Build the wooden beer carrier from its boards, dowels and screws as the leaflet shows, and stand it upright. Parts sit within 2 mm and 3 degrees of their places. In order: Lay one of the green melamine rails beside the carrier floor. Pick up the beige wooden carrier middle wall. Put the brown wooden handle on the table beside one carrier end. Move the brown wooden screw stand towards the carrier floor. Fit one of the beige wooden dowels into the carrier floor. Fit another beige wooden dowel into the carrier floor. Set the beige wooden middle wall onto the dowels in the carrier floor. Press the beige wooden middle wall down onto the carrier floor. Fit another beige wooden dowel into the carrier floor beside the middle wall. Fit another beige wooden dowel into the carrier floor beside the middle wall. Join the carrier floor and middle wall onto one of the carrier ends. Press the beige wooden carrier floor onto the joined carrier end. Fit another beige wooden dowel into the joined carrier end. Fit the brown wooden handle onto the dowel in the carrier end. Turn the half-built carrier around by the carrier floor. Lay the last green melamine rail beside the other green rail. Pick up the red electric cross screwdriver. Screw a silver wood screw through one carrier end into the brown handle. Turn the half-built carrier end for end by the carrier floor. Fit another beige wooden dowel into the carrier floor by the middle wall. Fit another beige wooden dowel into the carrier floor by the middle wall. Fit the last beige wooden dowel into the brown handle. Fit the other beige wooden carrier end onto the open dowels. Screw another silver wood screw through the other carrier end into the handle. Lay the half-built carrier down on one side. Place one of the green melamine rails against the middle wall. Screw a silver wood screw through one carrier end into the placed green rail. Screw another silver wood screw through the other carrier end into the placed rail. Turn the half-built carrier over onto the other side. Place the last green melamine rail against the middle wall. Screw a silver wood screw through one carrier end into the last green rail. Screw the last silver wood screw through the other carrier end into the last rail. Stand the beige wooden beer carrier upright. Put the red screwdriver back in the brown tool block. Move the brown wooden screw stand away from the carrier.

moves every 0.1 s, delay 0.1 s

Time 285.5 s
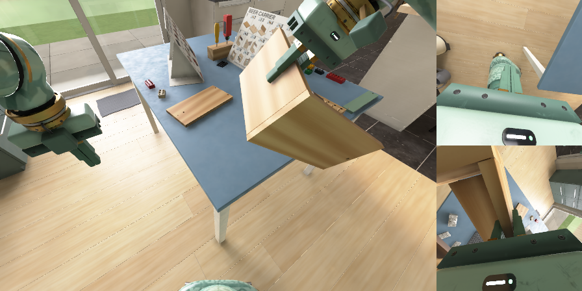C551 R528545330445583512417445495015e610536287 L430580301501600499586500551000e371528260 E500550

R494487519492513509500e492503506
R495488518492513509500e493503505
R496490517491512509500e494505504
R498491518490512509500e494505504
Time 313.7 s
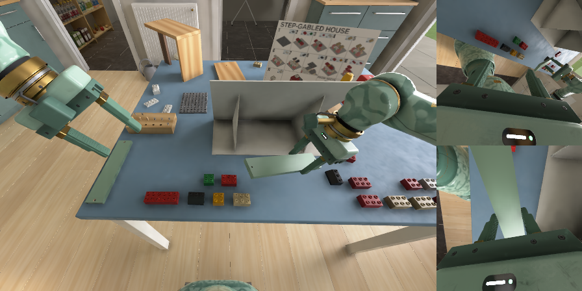C551 R554594313464593501468487594049e627553265 L456562303556583500578447532076e370531259 E500550

R482478503506488515500e501498498 L527479501504505481500
R482478503507488514500 L527478501505505481500
R482477503507488514500 L526477501505504481500
R482477503507488514500 L526478501505504481500
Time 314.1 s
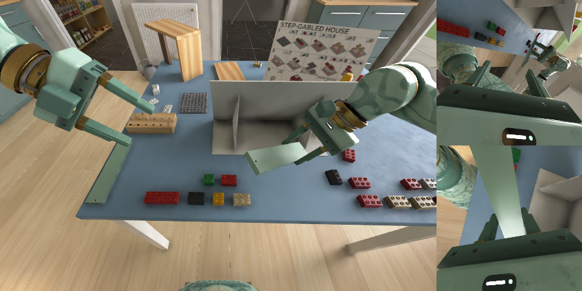C551 R547586315448585501457473586049e628552265 L466554304574567500565428524076e370532260 E500550

R482477503508489514500 L526478501505504481500
R481476502509490514500 L525478501506503481500
R481475502510490514500 L525477501506503481500
R482474502510490514500 L525477501506503481500
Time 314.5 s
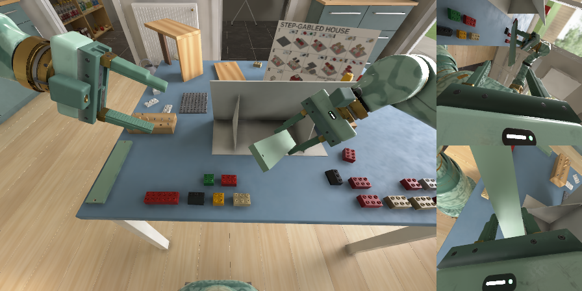C551 R538575316430571501451451572049e627554266 L478543305591542500541410514076e371537264 E500550

R482474502510490514500 L525477502506502481500
R482474502511491514500 L524477501506502481500e508520513
R482473502512492514500 L524477501506501481500e512528516
R481472501512493515500 L528478501506501482500e518532521
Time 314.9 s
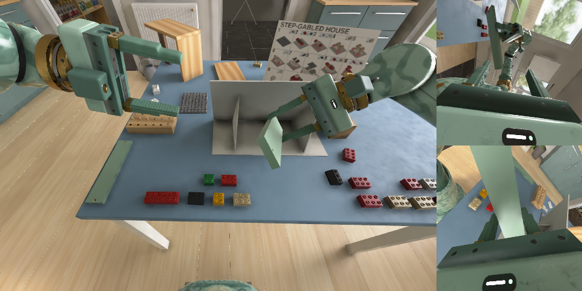C551 R531564317417556501454431556049e625557268 L489533306599516500516401505076e375545270 E500550

R482471501512493515500 L533481501505500484500e523528525
R483471500512493514500 L533488500503500489500e522515524
R483471500512494514500 L529495499
R482470500513495514500 L518498499
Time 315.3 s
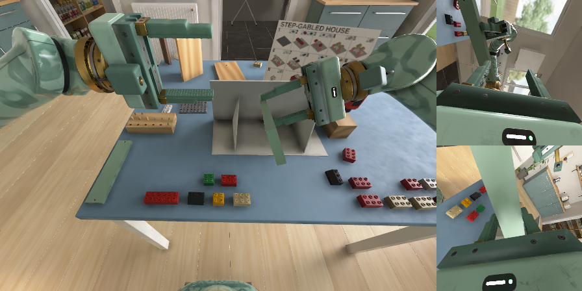C551 R524553317408540500464416540049e622560270 L500528306600500500500400500076e382552277 E500550

R484470500513496514500
R484469499514496514500
R484469499514497514500
R485470499513498514500 L500500499
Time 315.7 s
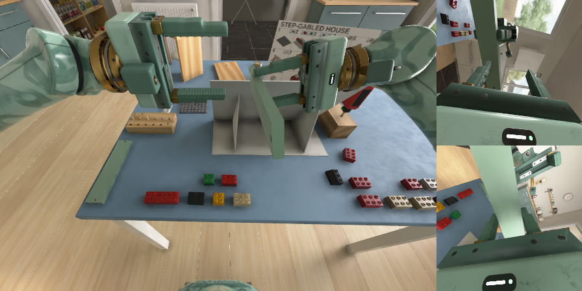C551 R517541317402521501480404520049e618564273 L503528306600500500500400500076e385551280 E500550

R487471499513498514500
R489475499511499512500
R492481499508500509500
R496489499
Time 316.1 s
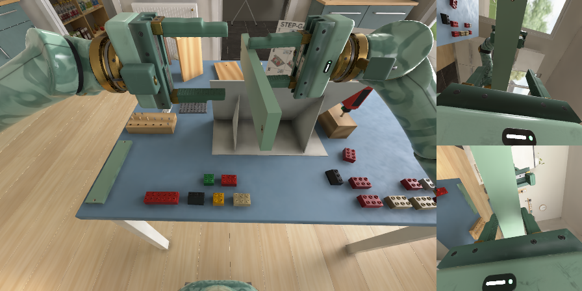C551 R512529317400502501498400501049e612569277 L503528306600500500500400500076e385550280 E500550

hold
R500499499
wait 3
L501500499
hold
